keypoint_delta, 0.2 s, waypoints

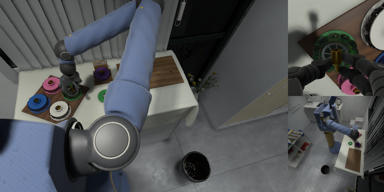R -403 912 590, -25 96 15, -76 -10 -64, 15, tips 0 -19 176, 15 20 178, -15 17 178. Base. Camera 1908, 6 86 51, 100 -7 0

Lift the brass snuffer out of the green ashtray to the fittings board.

R500500500489498490511501508t500506498i500494498m500497499 B500500500
